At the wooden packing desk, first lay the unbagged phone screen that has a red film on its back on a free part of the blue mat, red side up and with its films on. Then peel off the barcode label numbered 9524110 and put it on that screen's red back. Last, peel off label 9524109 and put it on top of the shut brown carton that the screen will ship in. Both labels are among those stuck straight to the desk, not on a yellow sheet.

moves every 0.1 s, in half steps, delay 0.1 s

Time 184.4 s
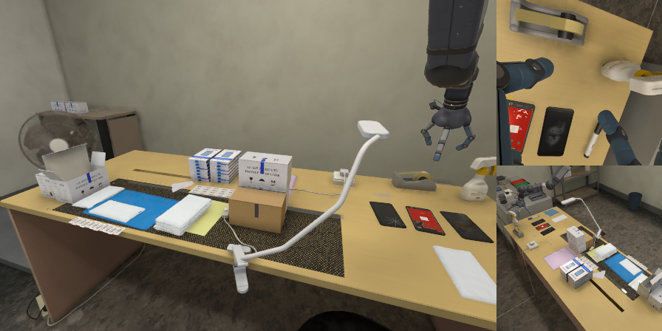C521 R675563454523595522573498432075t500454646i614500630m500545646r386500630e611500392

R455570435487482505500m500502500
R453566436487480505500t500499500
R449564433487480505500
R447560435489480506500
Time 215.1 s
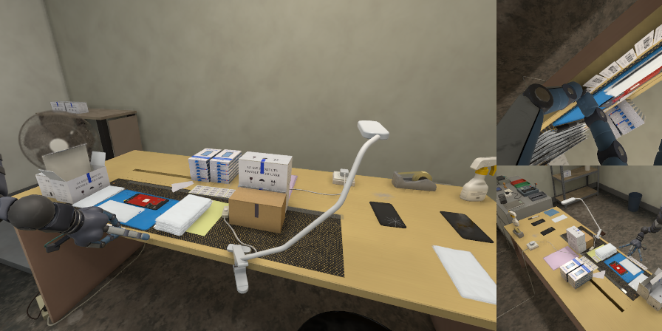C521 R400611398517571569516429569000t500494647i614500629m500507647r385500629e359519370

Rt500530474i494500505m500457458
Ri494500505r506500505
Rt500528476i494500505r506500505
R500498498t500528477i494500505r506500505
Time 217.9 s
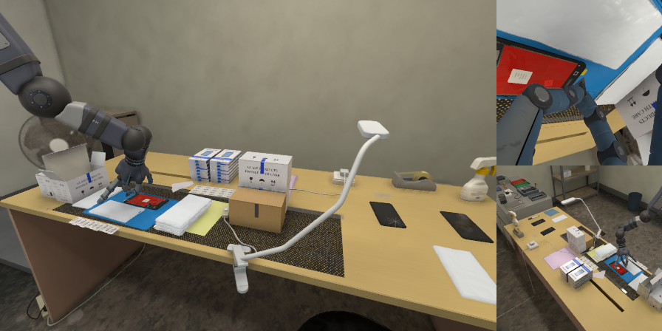C521 R391598445457587525425450543000t500496645i599500641m500505646r411500645e387511393

R489510539495472493500
R492514527496480491500
R496518516495488487500
R499522506494496480500
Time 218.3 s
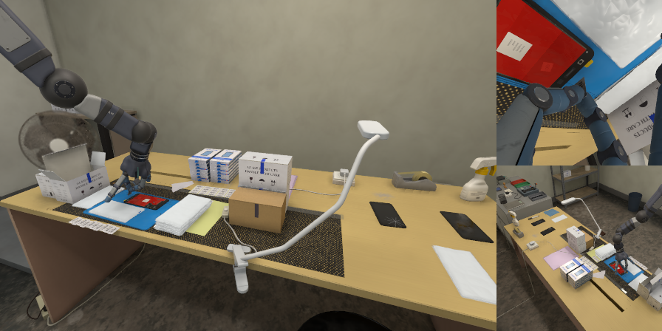C521 R389601452460590514415457532000t500496645i599500641m500505646r411500645e388509401

R498522502492500473500
R500516500489500469500t500515490m500475482
R502510502487500466500t500499500m500499500
R500506502487500466500m500501500
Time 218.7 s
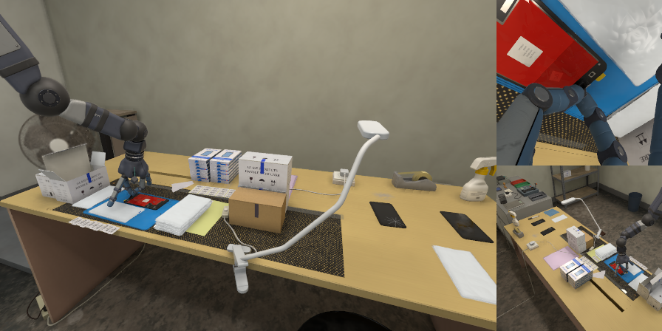C521 R390605452480598506408479534000t500495645i599500641m500505646r411500645e374514398

R498504502487500466500
R500502502485500466500t500500499m500501499
R498502502485500466500
R498504500487500468500t500499499m500501499
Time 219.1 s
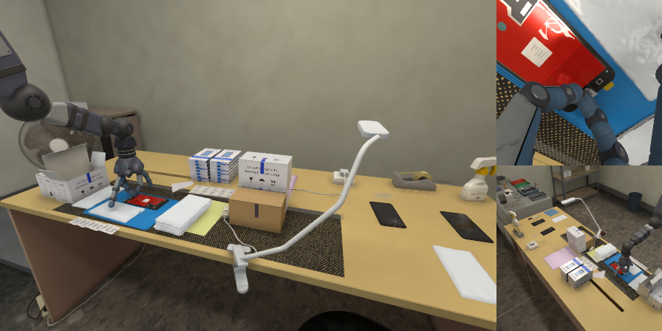C521 R390606452504600496406506534000t500493645i599500641m500507646r411500645e364516398

R498506498488500473500
R502506498490500479500
R502506500494500488500
R500506498t500496502i510500493m500502501r481500489
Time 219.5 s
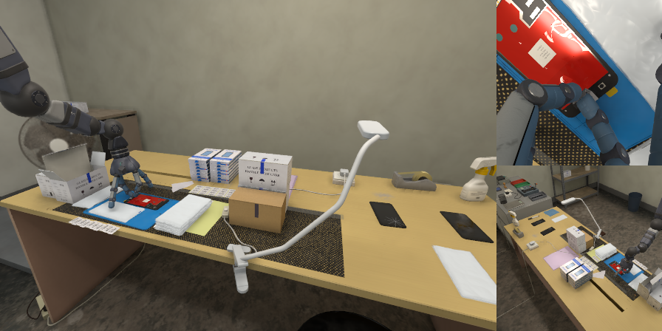C521 R390607451519598490408521533000t500492644i599500641m500507645r411500645e360514405

R500506498t500501500i514500489m500497499r476500485
Rt500506497i509500493m500491495r486500491
Rt500510494i501500499m500487493r503500501
Rt500508495i497500502m500491494r507500505
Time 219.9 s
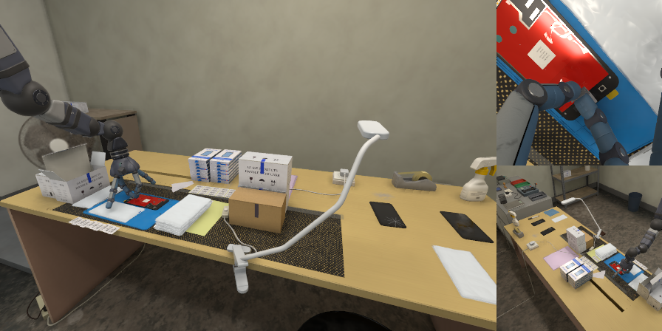C521 R390608451519598490408522533000t500491645i606500636m500504643r394500635e360514405

Rt500507496i497500502m500493496r507500504
Rt500506497i498500502m501495497r507500504
Rr507500504
Ri500500499r505500503
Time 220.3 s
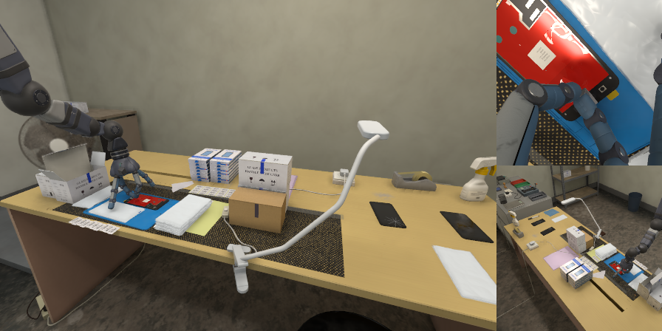C521 R390608451519598490408522533000t500492645i601500640m500504643r403500641e360514405

R500504500r505500503
R500510500t500505498i497500502m500496498r505500503
R500510500t500502499i499500501m500498499r501500501
Rt500499500i501500500m500501501r497500498
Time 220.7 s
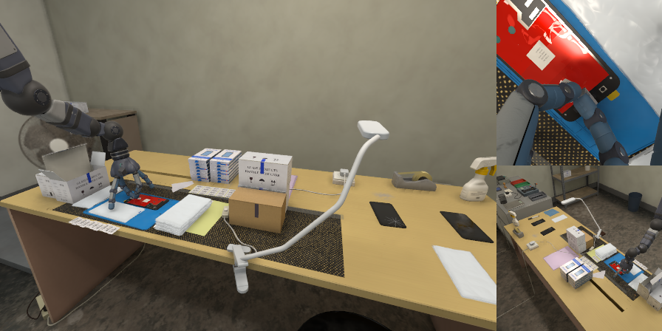C521 R391608451519598490408522533000t500491645i600500641m500503642r407500644e360513406

R502506498
R505506497
R507504495m500502501
R506504493
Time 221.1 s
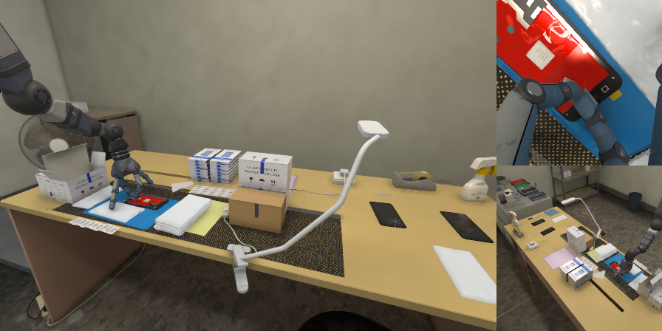C521 R391608452520598490408522533000t500490645i601500640m500503642r404500642e361513406

R506504493t500496500m500506501
R506502493t500493501i504500497m500510503r494500497
R507502495t500494501m500511503
R507500497t500494501i504500497m500514505r491500495
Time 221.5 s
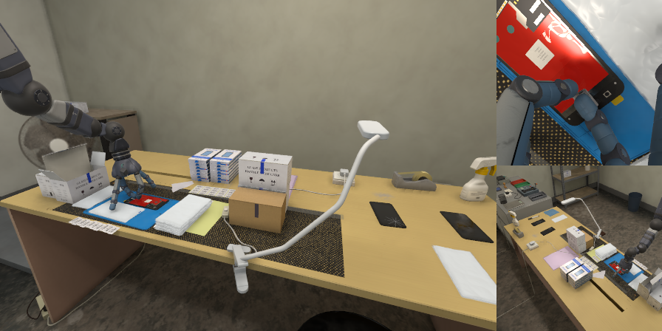C521 R392608451519598490408522533005t500485645i603500639m500506641r400500640e361514405

R507500497t500493501i504500497m500518505r491500494
R507500495t500492501i510500492m500520506r491500493
R507500495t500492501m500523507r493500494
R505500495t500491501m500523507r494500495
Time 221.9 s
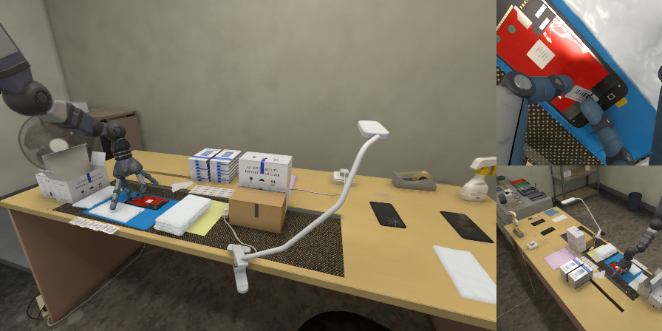C521 R394608451519598490408522533021t500479646i608500635m500516643r390500633e361514405

R505502495t500489501i507500494m500525506
R506504493t500497500i504500496m500525505
R506504493t500498500i504500496m500527505r499500499
R504506491t500497500i502500498m500528504
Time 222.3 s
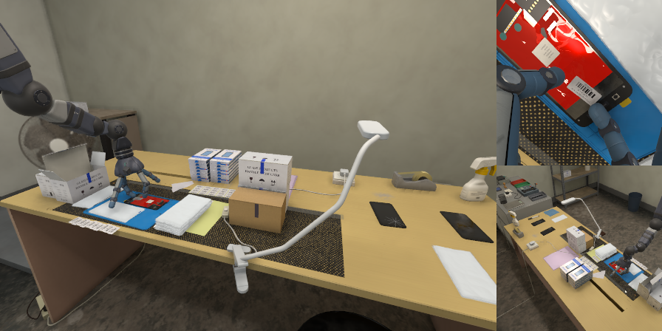C521 R396607450519598490408521533041t500470647i613500630m500528644r386500630e362514404

Rt500497500m500527504
R497508495m500526504
hold
Rm499522505
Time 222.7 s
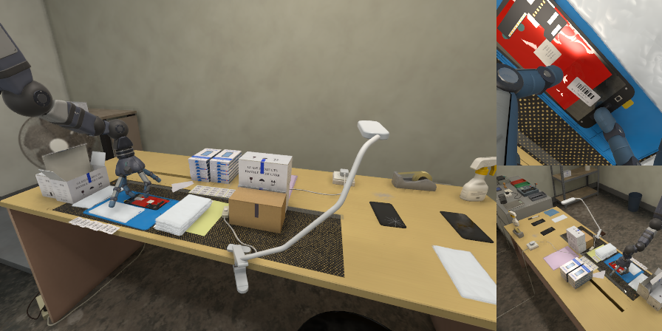C521 R396606450519598490408521534051t500468647i615500629m501535644r386500629e362514404

hold
Rm499519506
hold
R498512491m499518506
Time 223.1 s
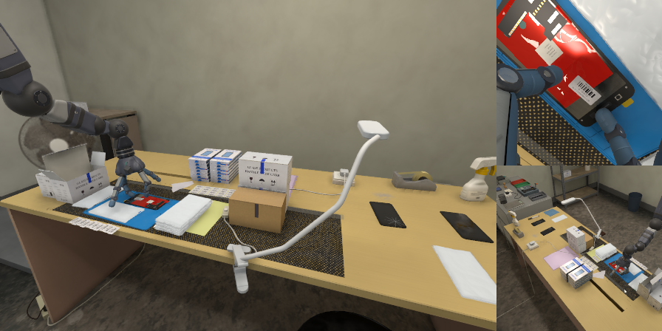C521 R396606451518598491408520533052t500468647i615500629m501536645r386500629e362514404

Rm499518506
R498512491m499517506
R498510491m498517505
R498508489m498516505
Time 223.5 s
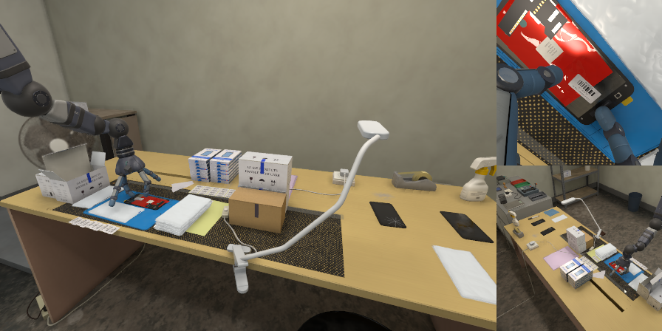C521 R396605451518598491408520533051t500468647i615500629m501535647r386500629e362514403

R498504489498500500500m498516504
R498502491501502504500m499515504
R497502493504502511500m500513503
R499504494508502518500m501510501
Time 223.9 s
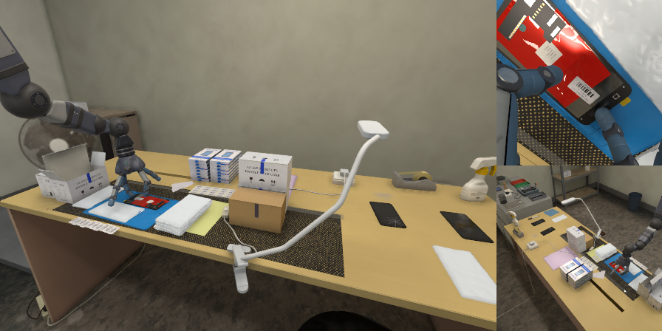C521 R396605450513599493407515535058t500468647i615500629m498541651r386500629e363515400

R501506494511504523500m501505500
R503504495511504523500m501493497
R503502497510502521500m501487496
R501504496507502514500m501488497
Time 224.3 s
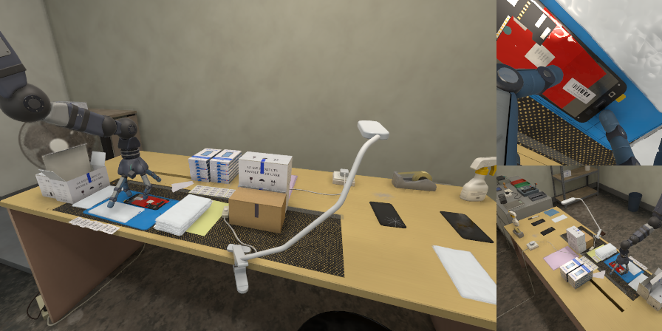C521 R395606449497600500407497537056t500468647i615500629m500540649r386500629e368516395

R500504498505502507500
R498504500503500505500
R500504500m500498499
R500504500
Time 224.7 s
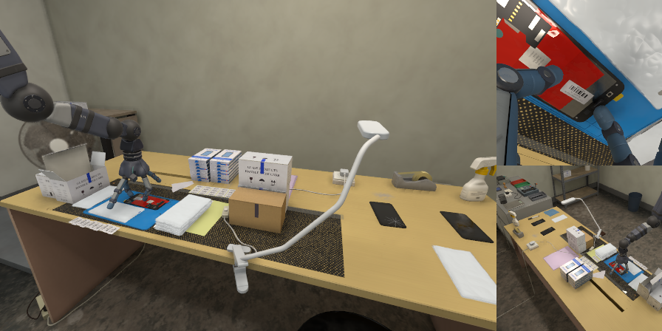C521 R395607449493600502408493537049t500468647i615500629m500533647r386500629e370516395

hold
hold
hold
hold
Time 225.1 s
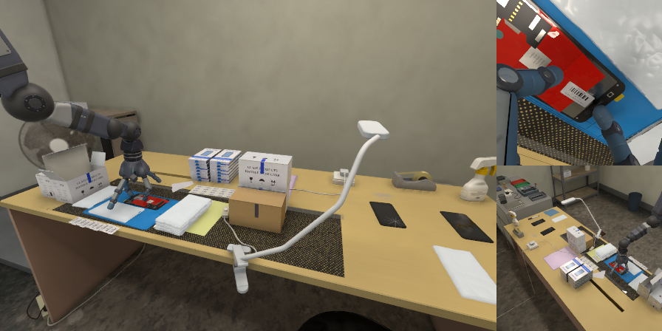C521 R395607449493600502408493538048t500468646i615500629m500532646r386500629e370516395

hold
R498502500
R496502501500498500500
R493502503500496500500
R491502502
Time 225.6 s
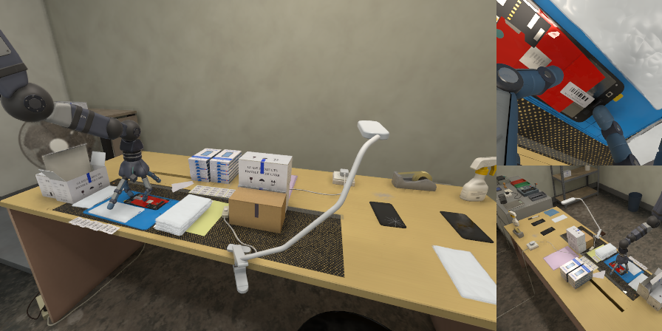C521 R395607449493600502407493536048t500468646i615500629m500532646r386500629e369516395

R491502502500496500500
R491502502
R491502502500496502500
R489502502500496502500
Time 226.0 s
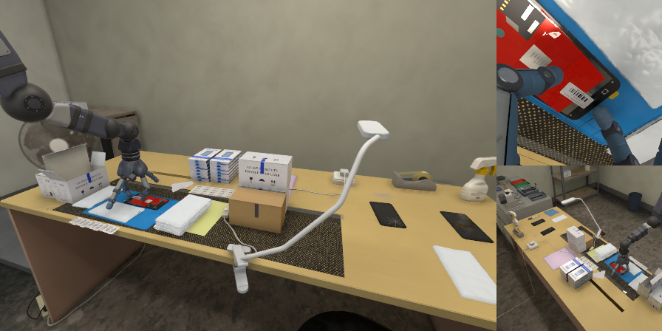C521 R393607450493600502406493534048t500468646i615500629m500532646r386500629e369516395

R489502502500496500500
R491502502
R494502501500498500500
R496502501
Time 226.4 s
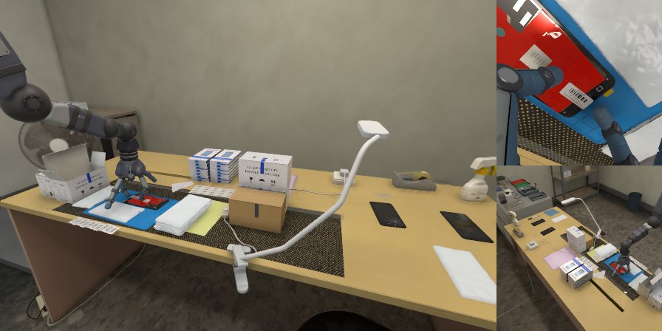C521 R391607450494600502405493532048t500468646i615500629m500532646r386500629e368516395

R496502499500498502500
Rt500499501
hold
R500502500t500498501
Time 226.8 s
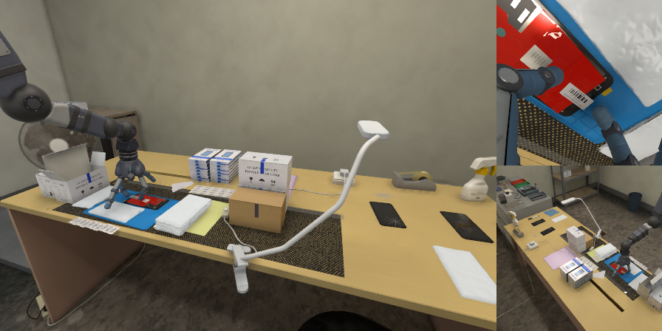C521 R391607450493600501405493531047t500468647i615500629m500532646r386500629e368516395

hold
hold
R502502500
R504502501
hold
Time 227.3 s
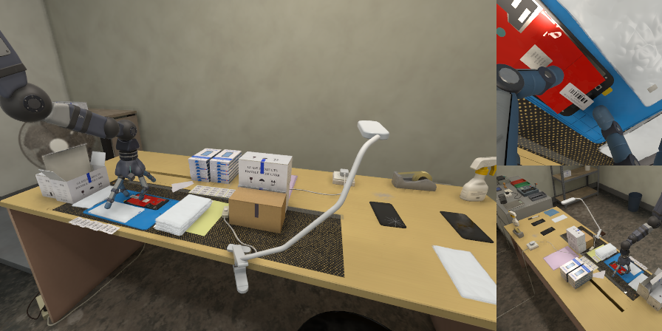C521 R391607450493600501405493531048t500468647i615500629m500532646r386500629e368516396

hold
R500500500t500497500
hold
R500498500
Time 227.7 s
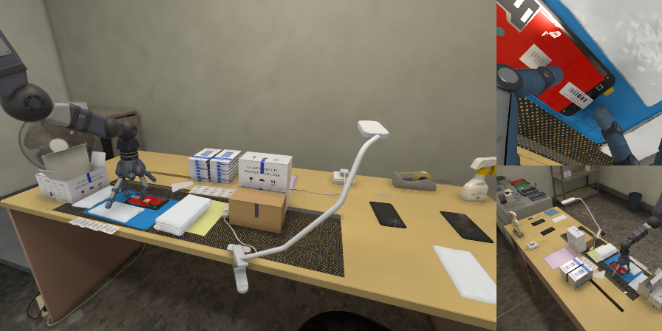C521 R391607450493600501405493531049t500466647i615500629m500532646r386500629e368516396

R502494500t500500501
R502490498t500501500
R500488498t500502500
hold
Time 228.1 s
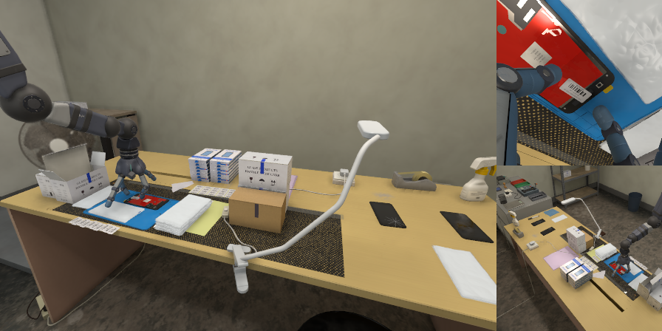C521 R391605450493600501405493531049t500467647i615500629m500532646r386500629e368516395

R500498502
hold
hold
R500496498502502500500
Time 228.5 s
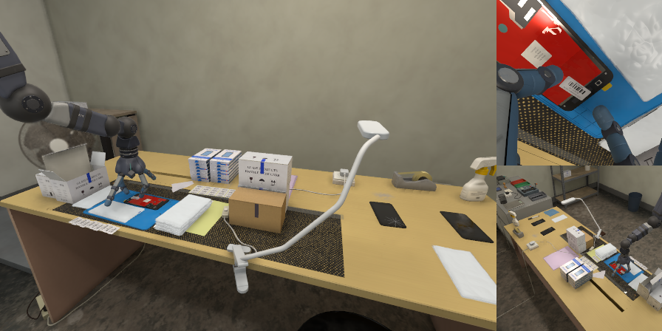C521 R391604450493600501405493531048t500468647i615500629m500532646r386500629e368516395

R501494496502504500500t500502500m500499500
R502492490504510501500t500506500m500495500
R504490484506516501500t500509500m500492500
R504490474508522502500t500510500m500489500
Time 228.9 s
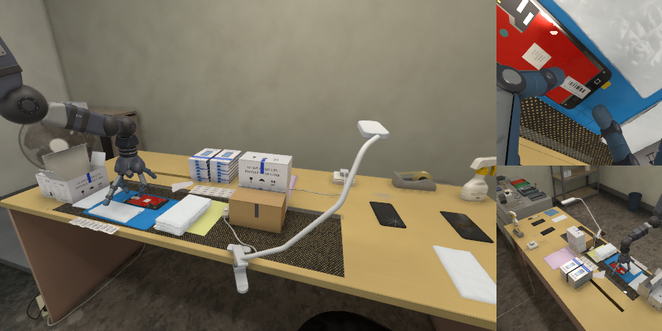C521 R392602448493600505408491538039t500473647i615500629m500528647r386500629e367517391

R506490473510528502500t500506500m500490500
R507490469512532503500t500505500m500495500
R508490467514534503500t500504499m500496499
R506490466514534503500t500511495i496500504m500486493r503500503
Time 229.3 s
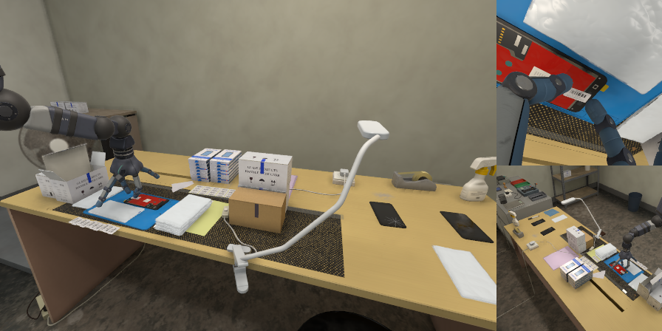C521 R393600442493599515419485557022t500481647i615500629m500520647r386500629e362519382

R505490468512532503500t500503499i499500501m500496499r500500501
R507490469512532503500t500497502i500500499m500502502r499500500
R508492467514532501500t500495503
R506492466514534503500t500497501i503500497
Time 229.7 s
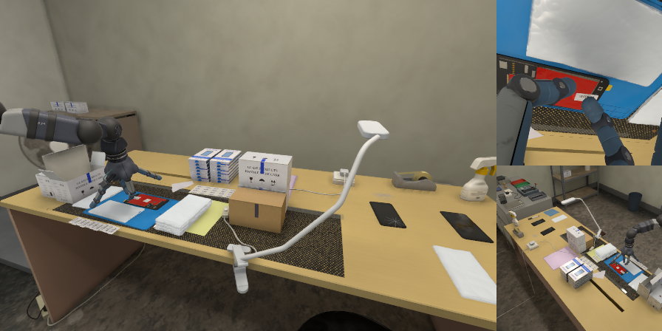C521 R395598435497596527436478573018t500483647i611500632m500517646r386500630e355519374

R504492466512534503500
R506494464514532503500i504500496
R505498462515530506500i504500496
R503502460515530507500
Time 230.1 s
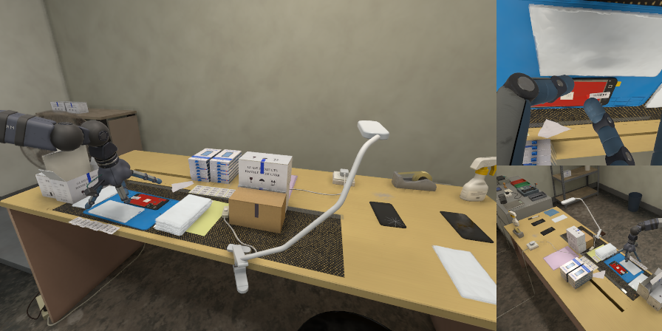C521 R396596427501593537457467584020t500482647i612500632m500518647r386500629e346519371

R501506459516530510500
R500508457518530510500
R500508457518528510500
R500510457518528510500
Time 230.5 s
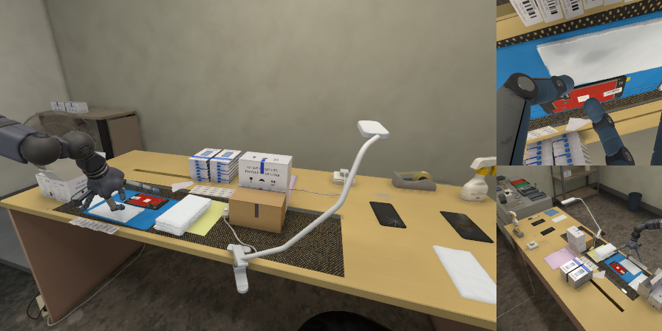C521 R396598418504587549479453586020t500482647i612500632m500518647r386500629e341518376

R500510457516530510500
R500508457516530510500
R500510455518528510500
R501514451518528510500
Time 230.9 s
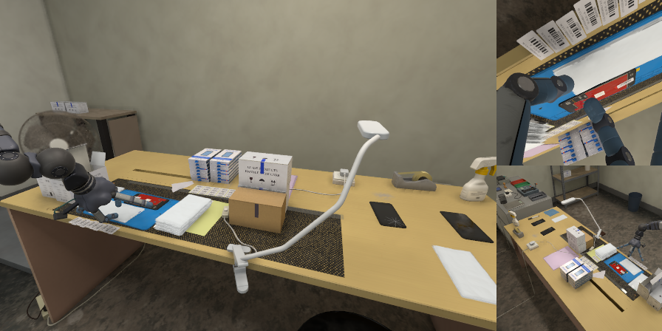C521 R396600409510580559501441580020t500482647i612500632m500518647r386500629e345518382

R497516448517526508500
R491522449515522506500
R491528451514516503500
R492532461510512502500
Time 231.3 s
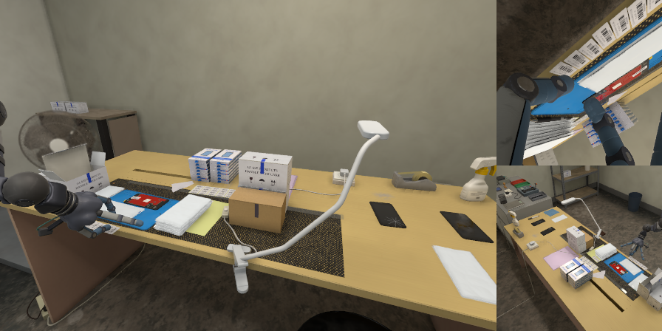C521 R395604399517573567517431571020t500482647i612500632m500518647r386500629e353519379

R495532476506508501500
R497528495
R503522507500500500500
R503514513
